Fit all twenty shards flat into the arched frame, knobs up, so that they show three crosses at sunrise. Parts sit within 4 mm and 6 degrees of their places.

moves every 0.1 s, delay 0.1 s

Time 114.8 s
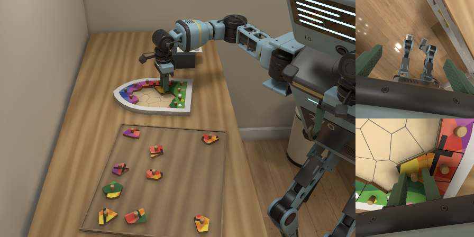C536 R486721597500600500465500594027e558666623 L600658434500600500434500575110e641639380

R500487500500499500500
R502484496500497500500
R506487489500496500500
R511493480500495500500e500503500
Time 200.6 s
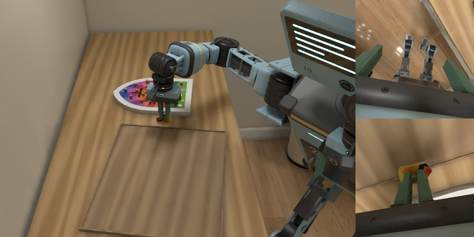C536 R487711534500600500402500521011e545671582 L589658394500600500434500575110e630640340

R485500553501485500500
R485500553501485501500
R486500552501485501500
R486500549500485501500e503499501
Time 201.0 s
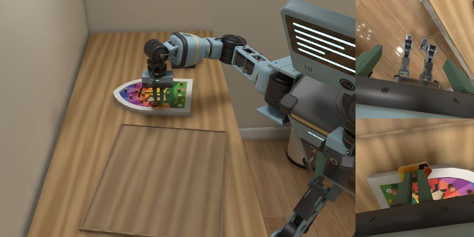C536 R481711558501600500400501498011e551670585 L589658394500600500434500575110e631639340

R487501545500485500500e498500499
R490504535501485500500e498500499
R493507523501487501500e496500499
R495512512501491501500
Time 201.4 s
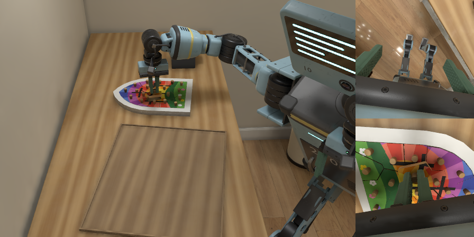C536 R477712577501600499403500476011e551669585 L589658394500600500434500575110e630639340

R498514505500495500500
R499509501500498500500
R500504500
hold
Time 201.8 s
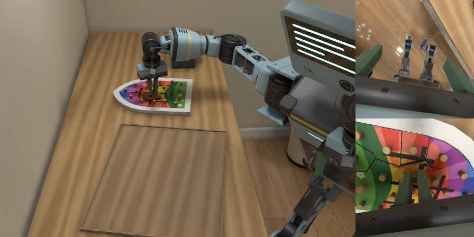C536 R475717581500600500405500468011e551669585 L589658394500600500434500575110e630639340

hold
hold
R500501500500499500500
R500502500
R500504500
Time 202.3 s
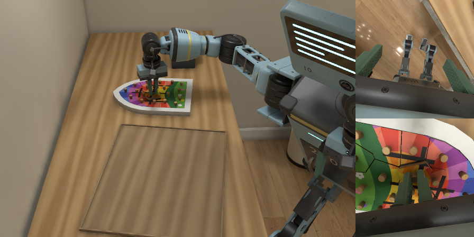C536 R475717581500600500406500467011e551669585 L589658394500600500434500575110e630639340

R500505500
R500505500
R500505500
R500505500
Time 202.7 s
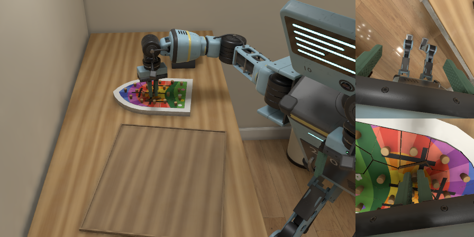C536 R475719581500600500406500467011e551670585 L589658394500600500434500575110e630639340

R500503499
R500502499
R500502500
hold
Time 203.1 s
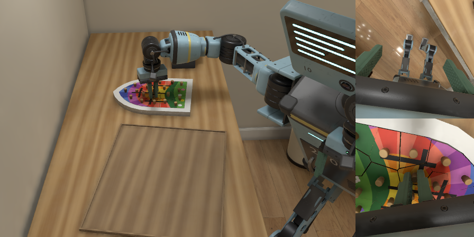C536 R475721580500600500406500467011e552670585 L589658394500600500434500575110e630639340

hold
R500500500500500500516
hold
hold
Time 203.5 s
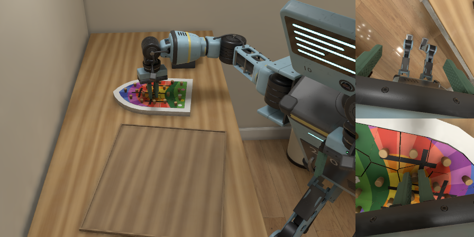C536 R475721580500600500406500467027e552670585 L589658394500600500434500575110e630639340

hold
R500499500
R500490500
R500480500
R500475497e497500499
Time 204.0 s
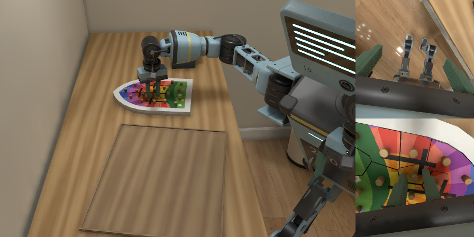C536 R475719581500600500406500467027e552669585 L589658394500600500434500575110e630639340

R500474495500500500522
R500472494e497491499 Le500500500
R501468494500500500536e497481499
R501466493e495480498
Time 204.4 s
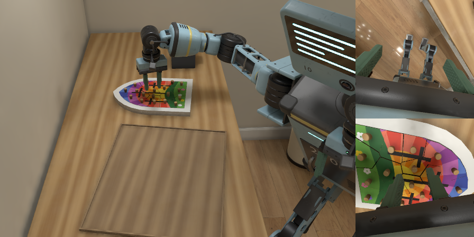C536 R475707579500600500406500467048e550667584 L589658394500600500434500575110e630639340

R500467492e495481497
R500474494e495482497
R500481496e498487498
R500490498e499493499
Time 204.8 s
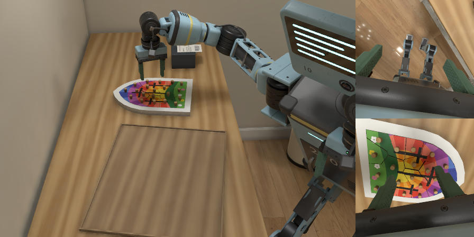C536 R476693576500600500406500467070e549658583 L589658394500600500434500575110e630639340

hold
hold
hold
hold
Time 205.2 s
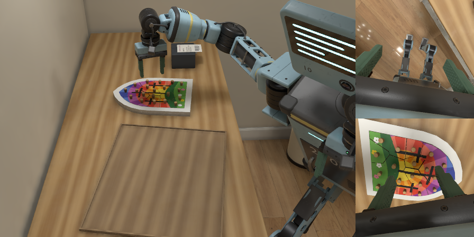C536 R475691575500600500406500467070e549657583 L589658394500600500434500575110e630639340

hold
hold
hold
hold
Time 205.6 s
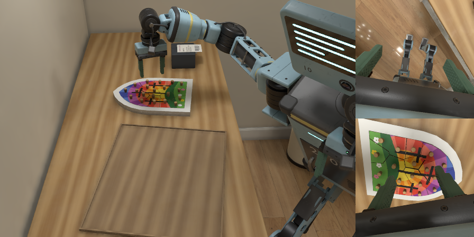C536 R475691575500600500406500467070e549657583 L589658394500600500434500575110e630639340

hold
hold
hold
hold
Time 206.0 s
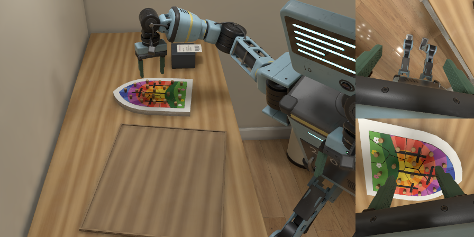C536 R475691575500600500406500467070e549657583 L589658394500600500434500575110e630639340

done
